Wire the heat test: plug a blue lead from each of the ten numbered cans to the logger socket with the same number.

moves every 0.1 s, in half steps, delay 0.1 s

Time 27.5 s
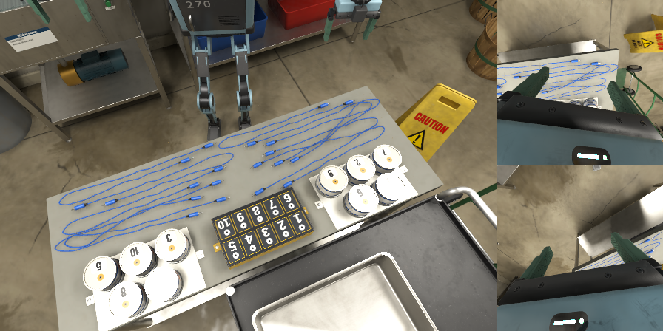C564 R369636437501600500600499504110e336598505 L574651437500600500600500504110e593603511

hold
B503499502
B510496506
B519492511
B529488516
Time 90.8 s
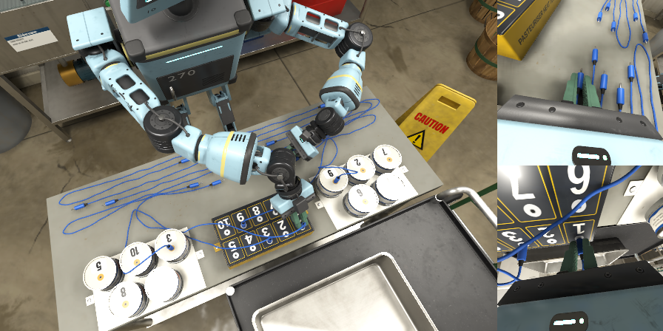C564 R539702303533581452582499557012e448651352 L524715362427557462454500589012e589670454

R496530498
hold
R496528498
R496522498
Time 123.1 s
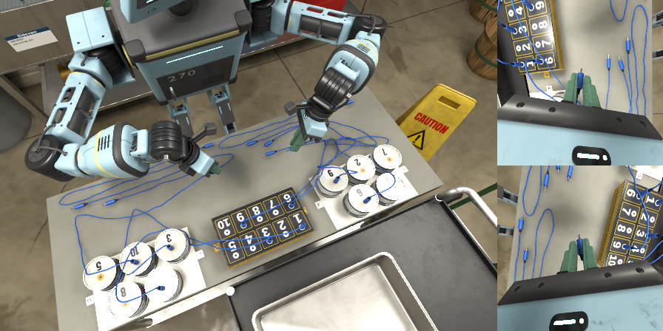C564 R478681335535594507577476441012e387648332 L539678356474594477502524597012e588645434

R515472416457474529500 L611486486495528449500e500472504
R515474416457472529500 L611486486497528448500e500474504
R515478416458472528500e551454507 L611486486497528448500e501484506
R514496419458472528500e545466508 L613490485495528449500e504488514
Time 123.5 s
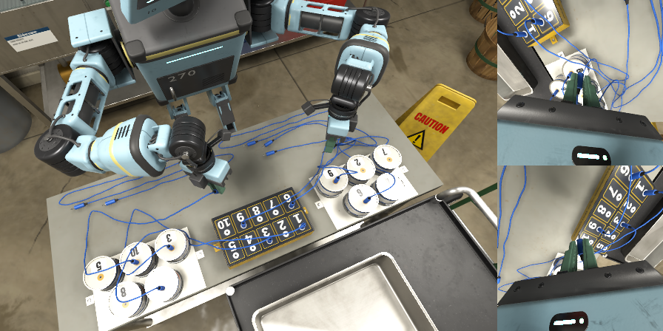C564 R481676317515597481592479467012e399637333 L563674353506597476532521593012e588640435

R513514424458472528500e539482507 L610496485495528449500
R511548444457474526500e527508502 L592528489496526451500
R508572467461476524500e519520500 L569560491495526454500
R505574485471480518500 L541572494497520464500
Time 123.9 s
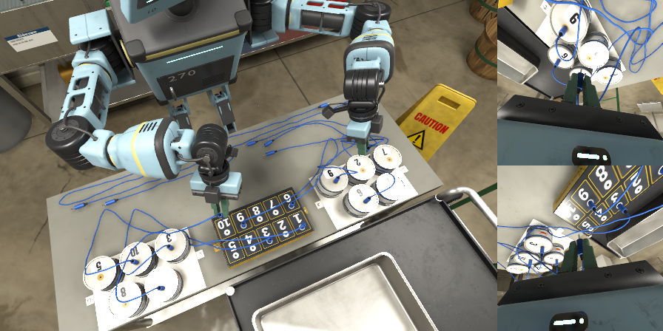C564 R484681303502588453599493491012e406637334 L585677350535588469555507583012e589641440

R502558492483488510500 L518566499496512479500
R500540496491494505500 L507548500498506489500
R501522497 L504530500
R500512500 L500514500
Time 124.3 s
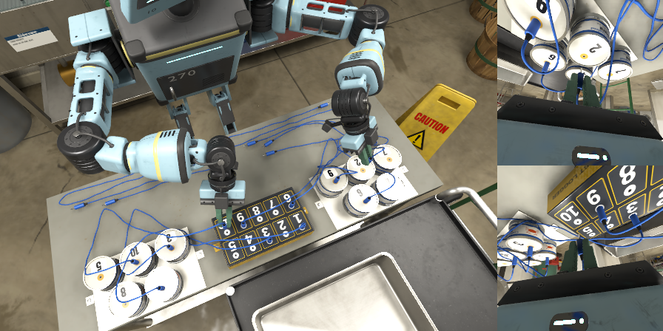C564 R484692301500582443600500500012e407641333 L589689349545582464562500578012e590646442

R500506500
hold
hold
R500512500 L503512498
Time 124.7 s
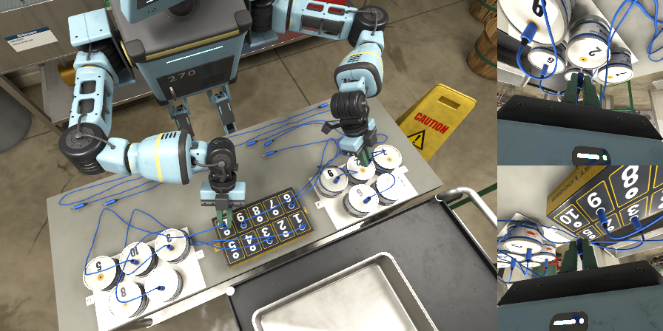C564 R484693301500582443600500500012e407641333 L589690349545582465562500578012e590646442

R502524499 L506524499
R502526499 L506526499
R502520499 L503520501
R500516500 L500516500
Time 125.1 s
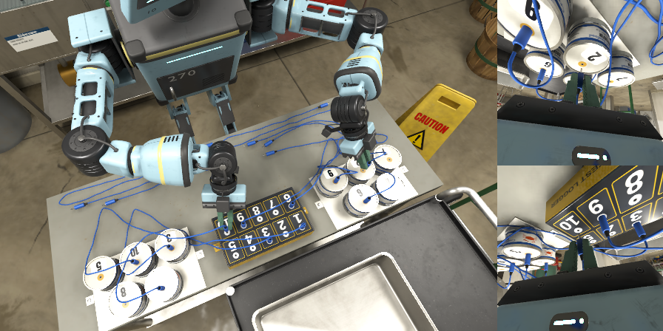C564 R484698301500582443600500500012e408644333 L590695349545582465562500578012e590648442

R500512500 L500512500
R500512500 L500512500
R500512500 L500512500
R500514500 L500512500
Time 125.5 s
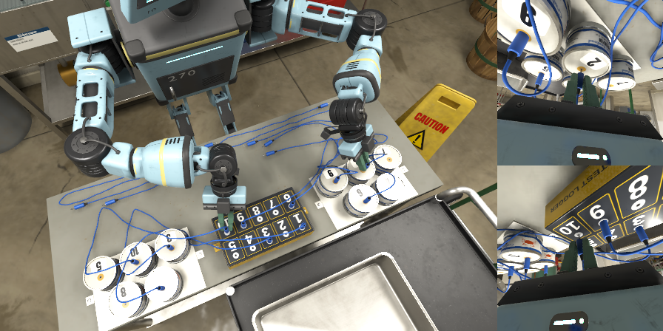C564 R484700300500582443600500500012e408645333 L590697349545582464562500578012e590649441

R500516500 L500514500
R500512500e500498500
hold
hold
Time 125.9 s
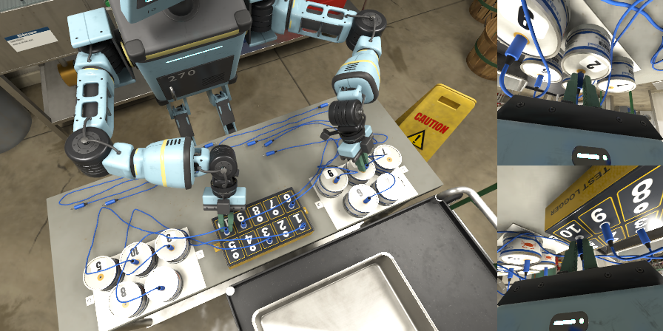C564 R484702300500582443600500500012e408645333 L590698349545582464562500578012e590649442

R500512500 L500514500
R498520501 L501522502
R498526501 L501526502e500502500
R498530501 L501530502
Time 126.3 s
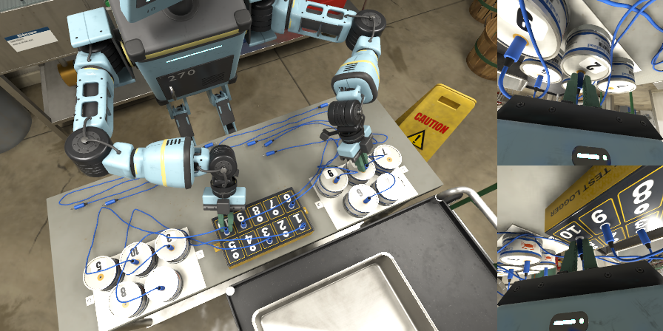C564 R484703300501581442600499500012e408646333 L590700349546581463562501578012e590650442

R498530501 L501528502
R497526502 L500530504
hold
L500528504
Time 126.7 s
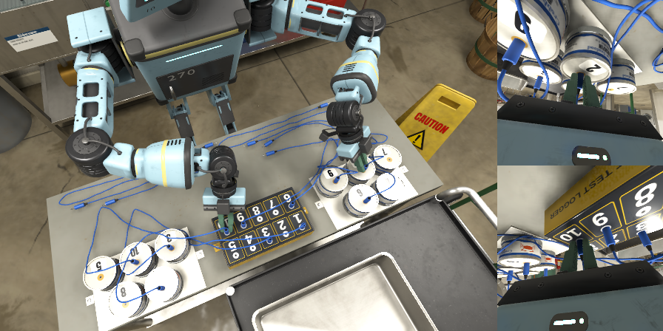C564 R484704300501581441600499500012e408647333 L590700349546580462562501578012e590650442

R498518501 L501522502
R498510501 L501514502
R500500500 L500506500
R500492500 L500498500
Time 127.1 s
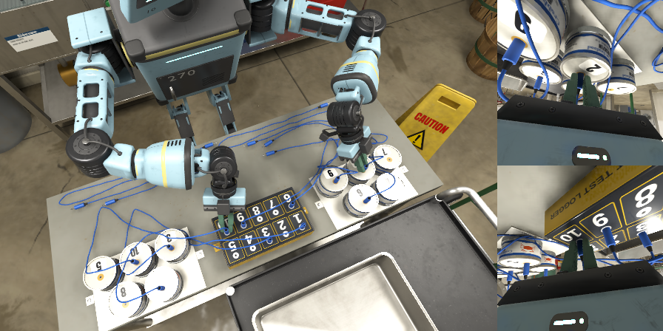C564 R484704300500582442600500500012e408647333 L590700349546581463562500578012e590650442

R500490500 L500496500
hold
R501490502
hold
L500496500500500500510
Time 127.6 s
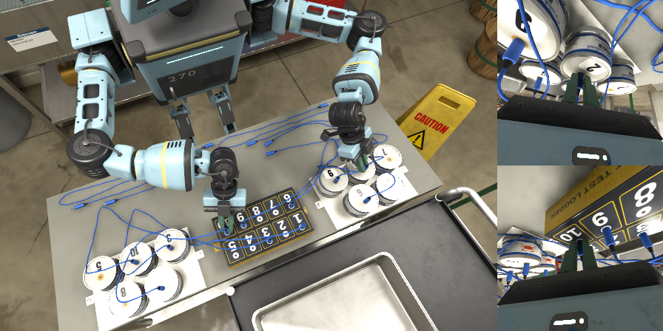C564 R484704300500583444600500500012e408647333 L590700349545582465562500578012e590649441

R501500502
R501508502 L498502501
R500516500
R500518500 L500508500500500500500
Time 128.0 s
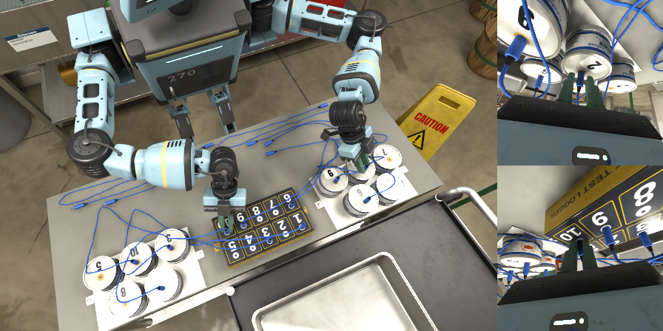C564 R484703300500582443600500500012e408647334 L590699349545582465562500578022e590649441

R500516500
R500510500
R500506500 L502502499
R500502500
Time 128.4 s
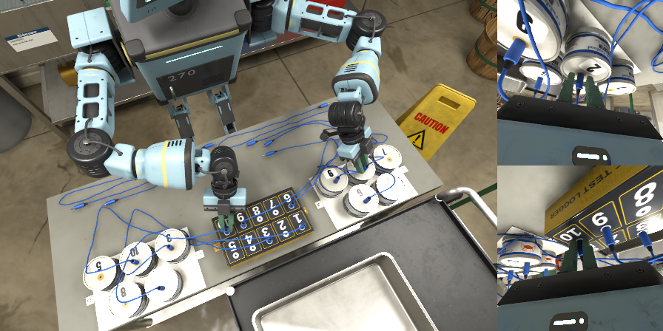C564 R484703300500582443600500500012e408647333 L590700349545582465562500578022e590650441

hold
hold
R501504502500500500510 L497494502
L494488506
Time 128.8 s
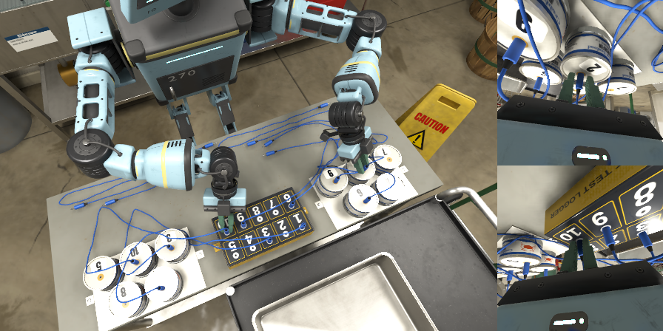C564 R484703300500582443600500500012e408647333 L590700349545582465562500578022e590649441

R500506500 L491474508
R498504501 L486462511
R499490505 L479452512500498504500
R498472513e497478499 L476446515502494511500e501474502
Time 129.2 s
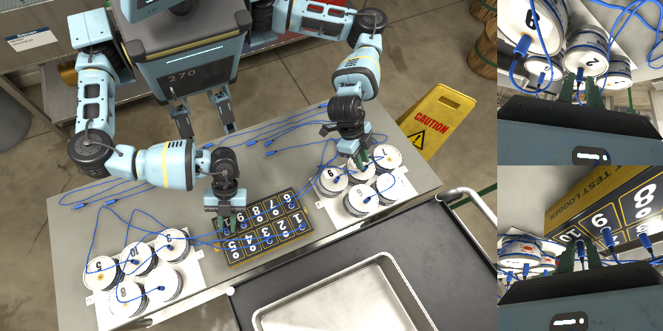C564 R484704301500582443600500500022e408647333 L588693351544582465562500578022e590647443

R497446523e495464499 L472446512504488521500e498472497
R492428529e488458500 L467450511504484530500e497478495
R475414524505494504500e474452499 L456468513505482535500e496486493
R452414517510488513500e458450500 L446490514504480537500
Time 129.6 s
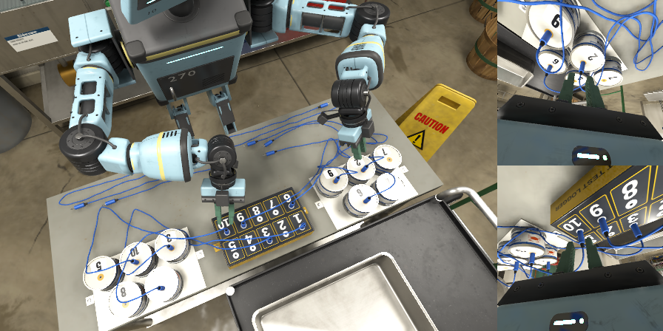C564 R483691306500583444600500501022e405638333 L581682354532590470554509584022e590642442

R422448514517476525500e436464499 L439506516507480538500
R399488515522466533500e425482499 L439512516506482536500
R386510513526462538500e417492501 L441516515504482537500
R384522514528460542500e425502503 L441520515504480537500
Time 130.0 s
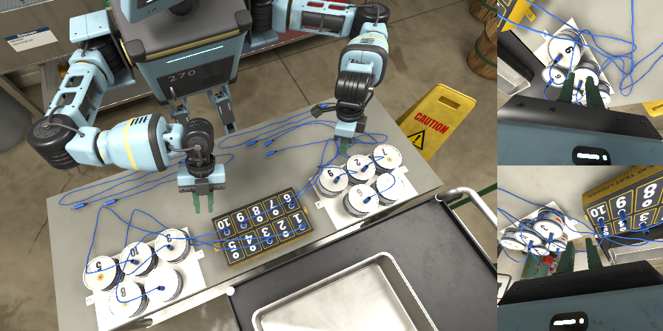C564 R465682309494589454596518522022e389632333 L568683357509597477537518591022e590643441

R387522515529458543500e430498508 L441518515506480536500
R386522513529458543500 L441518515506482536500
R386522513528460542500 L442518516504482537500
R387524515528460542500e442486516 L439518516504480537500
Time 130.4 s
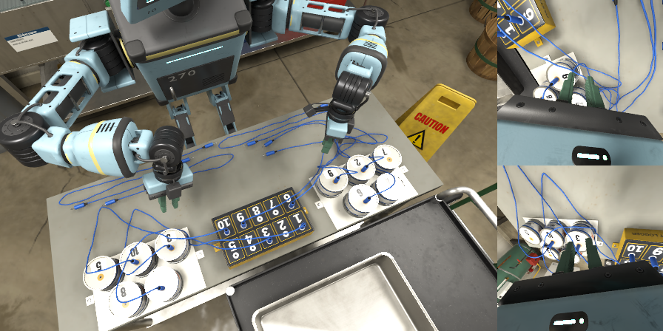C564 R440686312477592469575537555022e374633336 L555687361485597480517522596022e591647443

R387522515529460543500e449468519 L439516516504480537500
R387520515529460543500e455462523 L442516516504482537500e501512513
R389520514528460542500e456472524 L442518516504482537500e503518520
R389520514528460542500e454492521 L441518515504482537500
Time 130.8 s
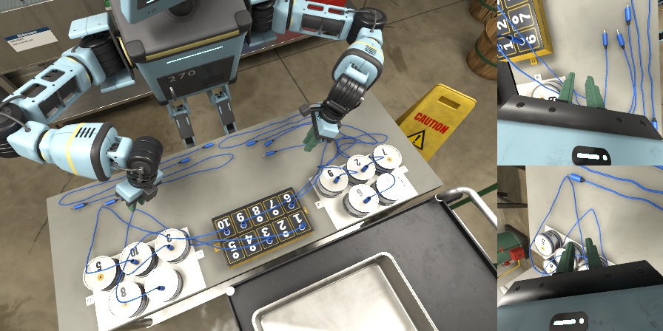C564 R415691315457587478540541582022e363626341 L541690364462590479496521598022e591651447

R387522515528460542500e451508520 L441518515506480536500
R388518512528460542500e446510523 L441516515506480536500
R386520513528460542500e446516526 L440520517504482537500
R387522515528460542500e445524529 L444524515504482537500
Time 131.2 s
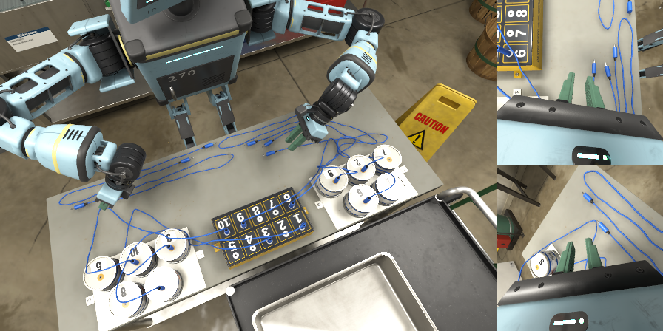C564 R389695318438576479501528596022e351629346 L528695368441577475477513596022e592656452

R392522514525462541500e438530533 L452532513503482536500
R400526512523464538500 L462542511504482533500
R424538509518474529500 L475542508504488526500
R452544506511484519500 L486536504502492515500
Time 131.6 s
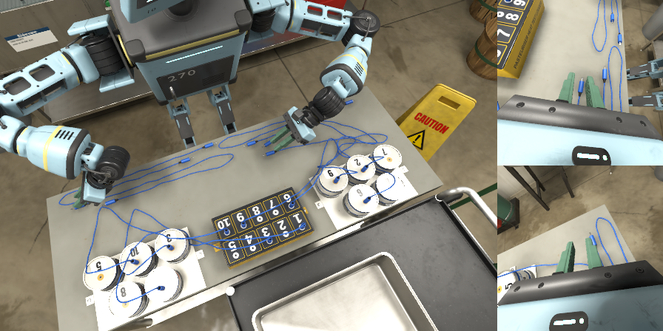C564 R366701322426561472469505595022e339635353 L518702370427561469462502592022e591662457

R475538501505492509500 L494526501500496507500
R488526500 L497516502
R496512500
L500502500
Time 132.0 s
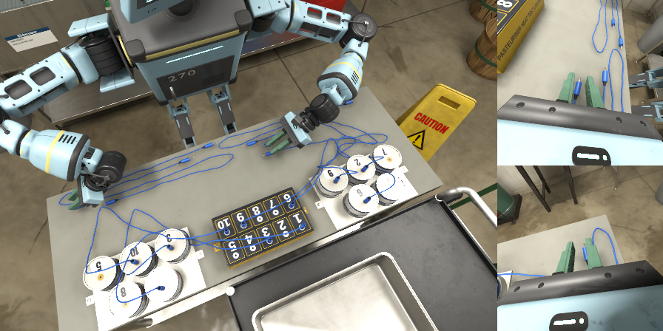C564 R361708322424557470463500593022e338638353 L517707371425557467460500592022e591664458

hold
hold
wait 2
R503516505500494500500e497520502 L500516504500508500500
R505530511500490500500e492528502 L501530506500514500500
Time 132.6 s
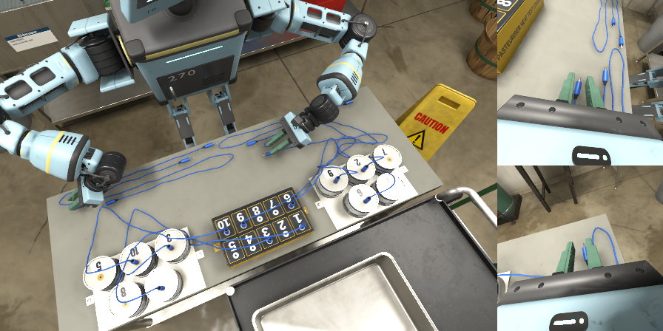C564 R361709322424557469463501593022e338639353 L517707371425557467461500592022e591665457

R502534508e501524497 L502534503
R501528502 L501528502500504500500
R500524500 L500522500
R500518500 L500518500
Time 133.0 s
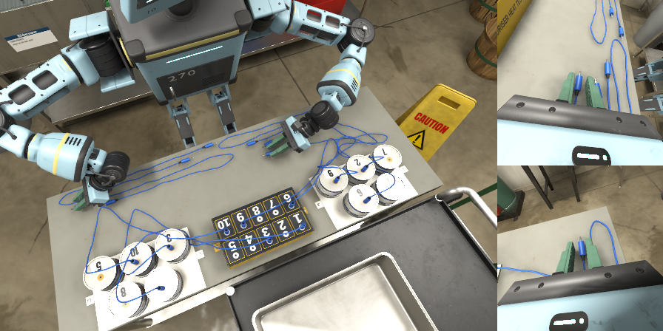C564 R362716324425557467459500591022e339643352 L517714372423557472466500594022e590668456

R500510500 L502512499
R500508500
Re495510503
hold
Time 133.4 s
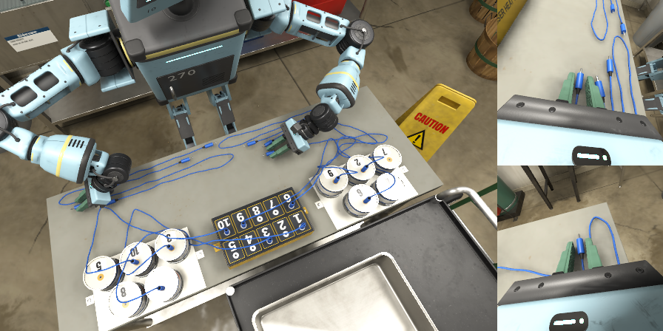C564 R362717324425557466459500591022e339644352 L517715371423557472466500594022e590668456

R500506500501500497478 L500506500502498499478
hold
hold
hold
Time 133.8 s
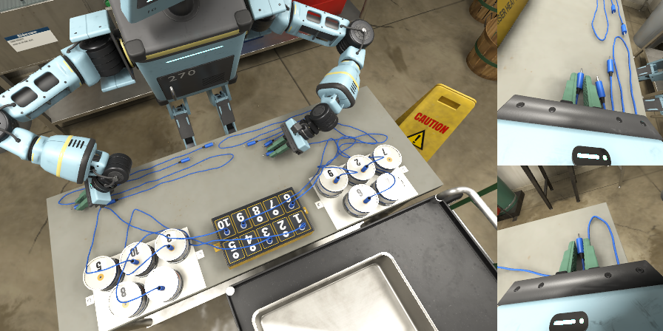C564 R362717324425557467460500591012e339645352 L517715371423557471466500594012e590668456

hold
hold
R503496493 L501494497
R505482490 L500480493501502497500
R508454486499504491500 L501448483498506492500
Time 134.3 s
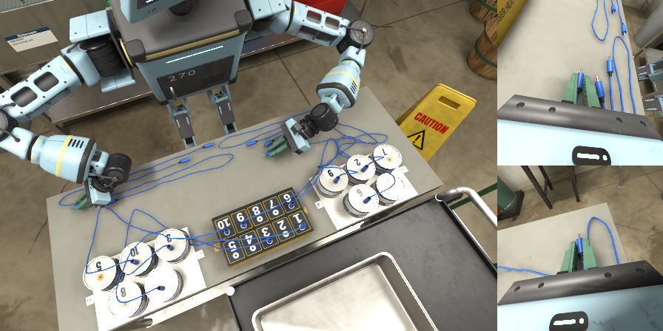C564 R362716323425558467459500591012e338644352 L518714371423557472466500594011e590668456

R510430485499508482500 L503424477497510483500
R512414481496516467500 L501406471495516468500
R515408475495524456500 L502398464491524454500e497438425
R524414459494528448500e476476526 L506402447488530446500e486430403
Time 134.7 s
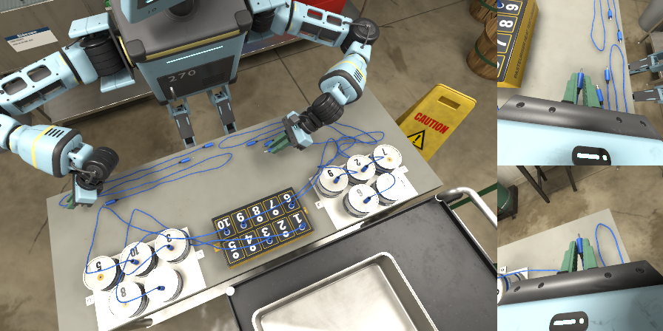C564 R366698318437573473472511595012e331640361 L518694365435573478479511597011e590658445

R536428443494528443500e494474513 L510418431487530444500e469432390
R548444429492528444500 L511442409487530444500e453438384
R553460421492530444500 L511464395487530444500e437442381
R555468417494528443500 L512476389489530443500e427448388
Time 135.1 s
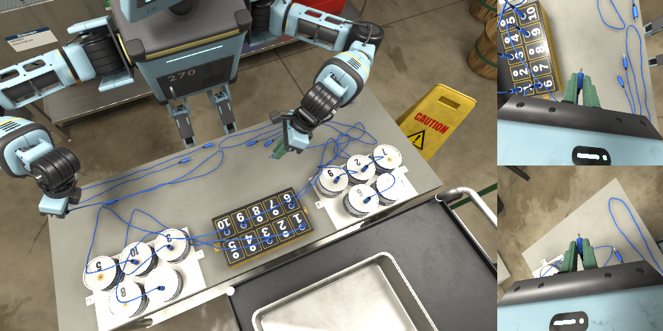C564 R375685303467592480502522598012e332634360 L520681346466592482510523597011e580644420

R555466417494528443500 L512478389487530444500e417444398
R554468420492528444500 L512480389487530444500
R556468419492528444500 L513476387487530444500
R555476417494528443500 L513486387487530444500
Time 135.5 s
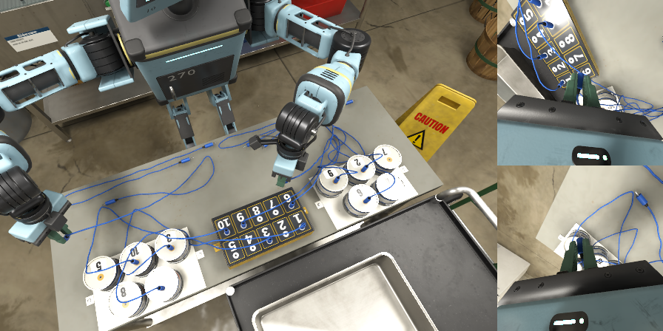C564 R388677285504598478532519593012e336632356 L523675322501598478540520589012e561633399

R555484417492530444500 L514492388486532443500
R545526435493530446500 L512528408487532444500
R531564455492526449500 L509564434488530449500e448520468
R515576475493520462500e479536512 L505580462491522461500e472526482
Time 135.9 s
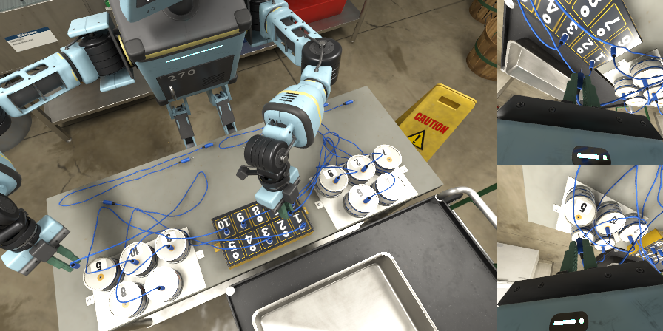C564 R397681271537587469557505582012e338637354 L525680302534588466565505576012e544632389

R507566489497512476500 L503570482493514476500
R504546495498506489500 L502550492497506490500
R503532498 L501536497
R502516499500500500500
